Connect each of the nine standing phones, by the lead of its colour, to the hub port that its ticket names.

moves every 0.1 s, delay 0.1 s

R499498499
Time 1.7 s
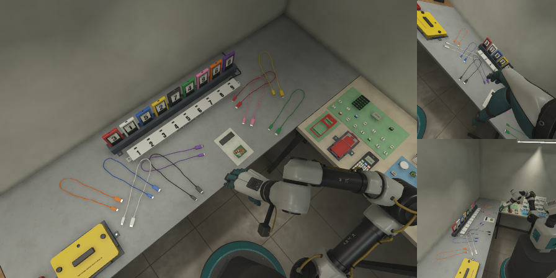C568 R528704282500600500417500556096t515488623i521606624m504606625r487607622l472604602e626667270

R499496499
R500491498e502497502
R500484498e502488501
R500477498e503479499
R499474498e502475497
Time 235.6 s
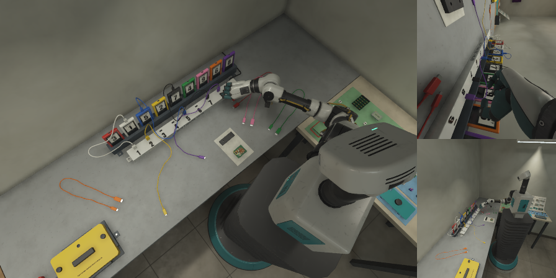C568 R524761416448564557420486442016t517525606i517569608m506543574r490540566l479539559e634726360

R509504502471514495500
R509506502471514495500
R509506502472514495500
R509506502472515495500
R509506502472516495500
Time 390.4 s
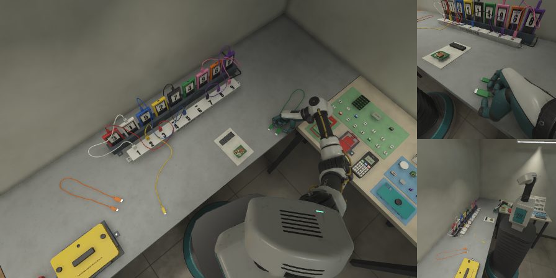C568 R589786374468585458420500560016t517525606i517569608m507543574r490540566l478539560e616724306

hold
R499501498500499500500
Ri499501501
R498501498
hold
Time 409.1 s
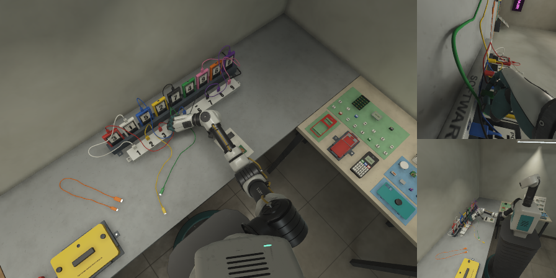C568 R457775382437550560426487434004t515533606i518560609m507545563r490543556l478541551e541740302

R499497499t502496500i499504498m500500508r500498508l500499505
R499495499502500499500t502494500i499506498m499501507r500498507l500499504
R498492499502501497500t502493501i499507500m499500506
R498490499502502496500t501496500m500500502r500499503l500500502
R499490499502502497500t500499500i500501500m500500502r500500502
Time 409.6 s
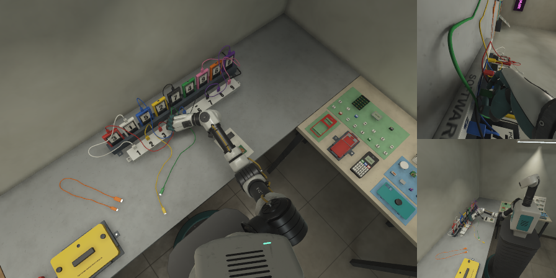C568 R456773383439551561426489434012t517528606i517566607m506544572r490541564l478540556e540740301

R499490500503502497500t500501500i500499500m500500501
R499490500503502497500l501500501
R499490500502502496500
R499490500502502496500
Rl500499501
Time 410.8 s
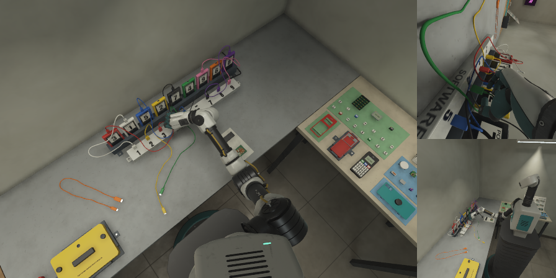C568 R456768384446552566422499437011t518528607i517566608m506544574r490541566l479539559e538741299

R502499499500499502500i500495500
Ri500495500
R499498498t500497500i500495500
Rt500496500i501495500
Ri501495500
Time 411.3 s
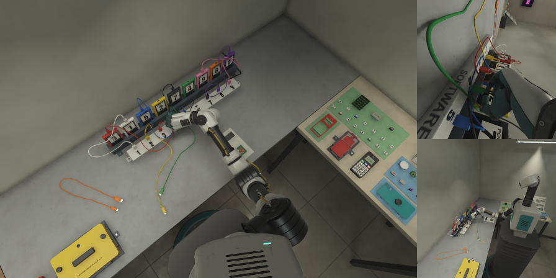C568 R457768384444550566423496437003t518532607i518558608m506544574r490541566l479539560e540741299

Ri501495500
Rt500502499i500499499
R500499499t500505498i500498497m500500498r500500498l500500498
Rt501507497i501496496m500500497r500500497
Rm500500497l501500497
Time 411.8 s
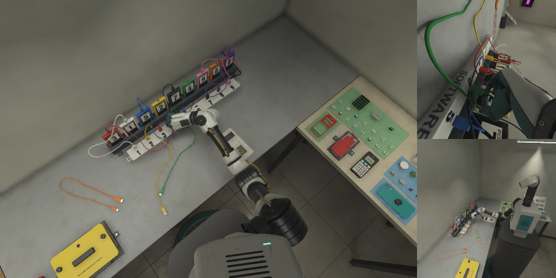C568 R456768383444550566423496437002t518531606i519554607m506544574r490541566l479539559e540741299

Rt501505499i501496499m500500497r500500497l501500497
Rt500501500i500498500m500500497r500500497
R500498498502500499500i500498500m500500497l500500498
R499498497504500499500t500501500m500500497r500501497l500501498
R499500498i500497500
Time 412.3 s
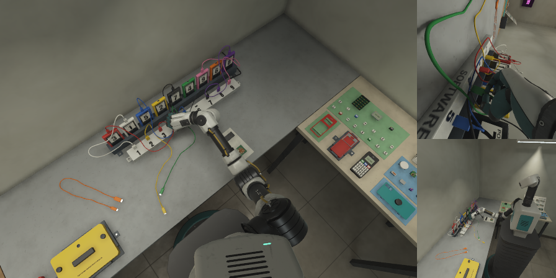C568 R457768383444549566423497437000t518535605i520552607m506544569r490540561l479539555e540741299

R499501498
R500503499t500502499i500497499
R500506499t500504499i501496498m500500499r500501499
R501508499i501495498m500500498l500501499
R501511499t501505499i501495498r500501498
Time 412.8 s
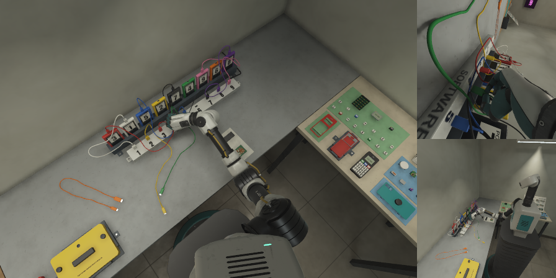C568 R456768383444547568423499437000t518535606i519552607m506544567r490541559l479540554e540742298

R501513499t501505498i501494497m500501498l500501498
R501514498t501506498m500501498r500501498
R501515498499500498500
R502512499
Rm500500499
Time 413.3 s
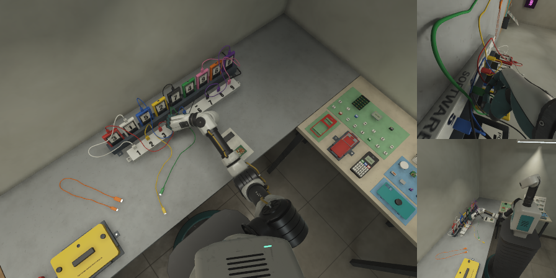C568 R456769383444547568423499437000t517536606i519552607m506545564r490543557l478542551e539742298

hold
hold
R503512499
R503513499
R504513499
hold
R504514498
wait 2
R502506498499500499500t501503498i501495497m500500501
R500500498500500500500t500497500i499503500m500499505r500499502l501498502
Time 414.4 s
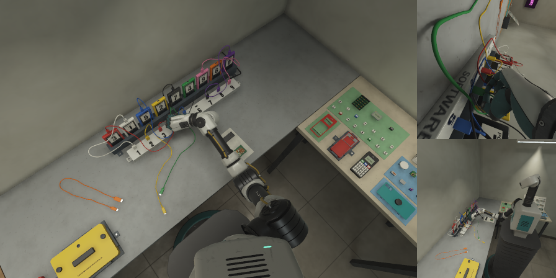C568 R456769383444547568422499437000t517537606i519552608m506545563r490543556l478542551e539742298

R500498499t500491502i498513500m500499509r500498506l501498507
R500498499t500489501i498516500m500498509r500498508l500498505
Rt500491501i498515500m500500504
Ri499506500m500500502r500499504l500500502
R501496496m500501502
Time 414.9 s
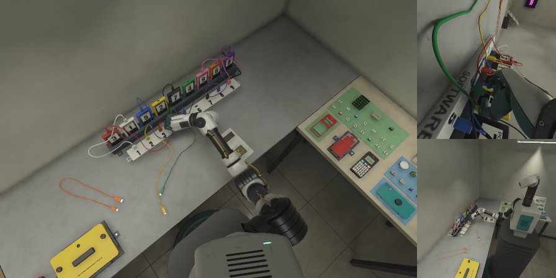C568 R456769383444547568422499437015t517526607i517569607m506543572r490540564l478539557e540742297

R504495494
R508492489m500500502l500500502
R512488484
R514486481
R514486481
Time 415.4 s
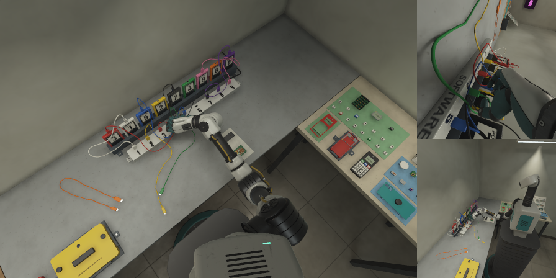C568 R460766378444547568422499437016t517525607i517569608m506544574r491540566l478539560e544744294

R508491488
hold
hold
hold
hold
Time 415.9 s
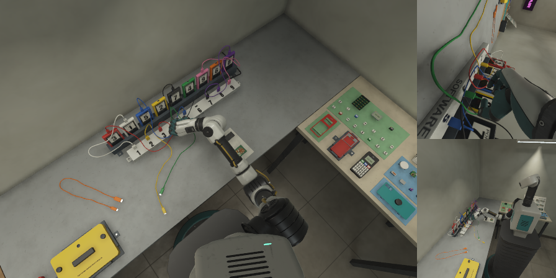C568 R463763374444547568422499437016t517525607i517569608m506543574r491540566l478539560e549746291

hold
R513501497499502499500
R527504495497503499500
R542505489494504499500
R550501484489505499500
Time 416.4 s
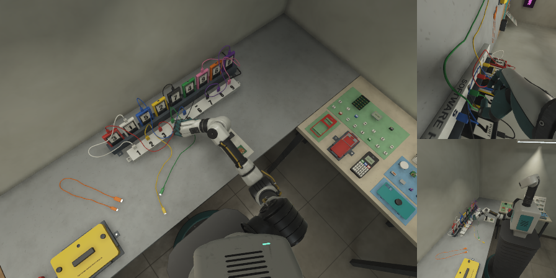C568 R470765373446549568421498439016t517525607i517569608m506543574r491540566l478539560e555746290

R551492480483506499500
R545482478480506498500
R538477477479505494500
R531477478480503491500
R521482483484502491500
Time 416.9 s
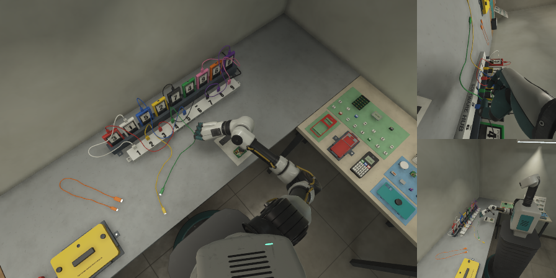C568 R495759362456572554415485450016t517525607i517569608m506543574r491540566l478539560e588733292

R514487488488501492500
R507493493493501495500
hold
hold
hold
hold
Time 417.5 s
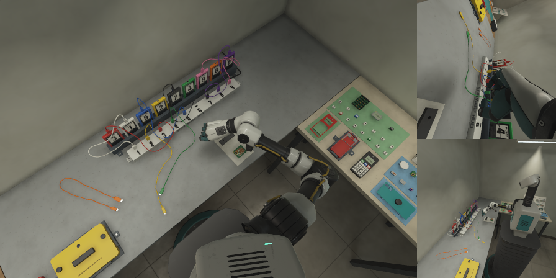C568 R501756357464583543412486454016t517525607i517569608m506543574r491540566l478539560e598720299

hold
R498499501
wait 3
B500500501
B500503509
B501507525
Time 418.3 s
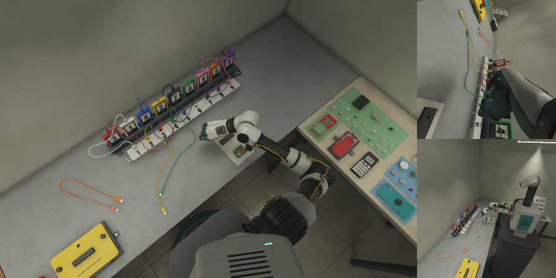C568 R500756357464583543412486454016t517525607i517569608m506543574r491540566l478539560e598721299

B502511541
B502514554
B501516562
B501517566
B502516562
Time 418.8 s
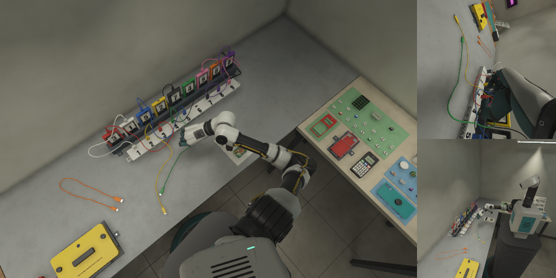C568 R473756350458583537421486440016t517525607i517569608m506543574r491540566l478539560e579721308

B502514556
B501511543
B501507527
B501503512
B501503512
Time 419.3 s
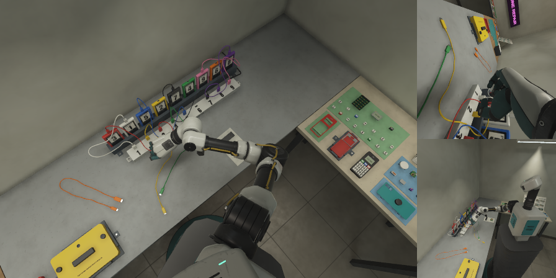C568 R446756337452583528433486427016t517525607i517569608m506543574r491540566l478539560e558721315

B503506525
B505509542
B506513555
B507515563
B508515564
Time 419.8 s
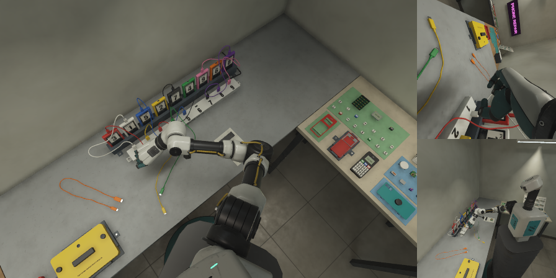C568 R429756326448583522443486419016t517525607i517569608m506543574r491540566l478539560e542721318

B508515561
B506513553
B504509541
B503506526
B501503511
